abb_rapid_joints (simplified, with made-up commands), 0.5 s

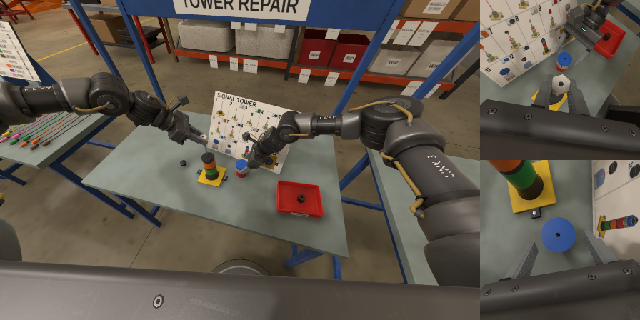R joints 87 14 -113 85 -36 2 83, 571 -1 80, 11 48 -87, 98 -21 0, 80. L joints 101 48 -107 110 -36 10 84, 552 160 250, 20 -65 -73, -95 -30 0, 25. Torso joints 775. Base. Camera 126 3 665, 62 3 -78, 5 -100 0
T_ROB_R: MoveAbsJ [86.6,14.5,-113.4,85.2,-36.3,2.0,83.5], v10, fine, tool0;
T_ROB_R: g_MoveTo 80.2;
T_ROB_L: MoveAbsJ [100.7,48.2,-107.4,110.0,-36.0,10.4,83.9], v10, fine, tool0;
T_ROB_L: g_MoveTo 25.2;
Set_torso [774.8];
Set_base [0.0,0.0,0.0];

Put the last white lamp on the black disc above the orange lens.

T_ROB_R: MoveAbsJ [82.6,11.0,-113.9,79.1,-34.3,2.2,81.2], v80, fine, tool0;
T_ROB_L: MoveAbsJ [94.5,47.3,-110.5,107.7,-30.6,7.1,78.9], v150, fine, tool0;
T_ROB_L: g_MoveTo 0.0;
Set_base [-0.1,0.0,0.0];
